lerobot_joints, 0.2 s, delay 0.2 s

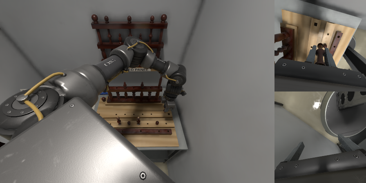R joints -33 28 -38 77 2 -35 46, 9 -299 622, 1 2 -100, 1 100 2, 110. L joints 83 16 -111 84 -66 -4 107, 537 149 969, 0 0 -100, -77 -64 0, 26. Torso joints 918. Base. Head 39 50. Camera 110 48 1609, 50 41 -76, 63 -78 0
{"right_j1.pos": -32.7, "right_j2.pos": 27.6, "right_j3.pos": -38.5, "right_j4.pos": 77.3, "right_j5.pos": 1.6, "right_j6.pos": -34.5, "right_j7.pos": 45.7, "right_grip.pos": 100, "left_j1.pos": 83.4, "left_j2.pos": 16.2, "left_j3.pos": -111.2, "left_j4.pos": 83.7, "left_j5.pos": -66.4, "left_j6.pos": -4.1, "left_j7.pos": 107.4, "left_grip.pos": 23, "t1.pos": 917.5, "forward.pos": 0.0, "left.pos": 0.0, "turn_left.pos": 0.0, "pan.pos": 39.1, "tilt.pos": 49.9}

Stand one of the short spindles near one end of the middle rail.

{"right_j1.pos": -32.8, "right_j2.pos": 27.8, "right_j3.pos": -38.4, "right_j4.pos": 77.8, "right_j5.pos": 1.6, "right_j6.pos": -34.7, "right_j7.pos": 45.7, "right_grip.pos": 100, "left_j1.pos": 89.2, "left_j2.pos": 26.2, "left_j3.pos": -111.5, "left_j4.pos": 84.5, "left_j5.pos": -68.3, "left_j6.pos": 1.3, "left_j7.pos": 98.2, "left_grip.pos": 1, "t1.pos": 916.0, "forward.pos": 0.0, "left.pos": 0.0, "turn_left.pos": 0.0, "pan.pos": 39.0, "tilt.pos": 49.9}
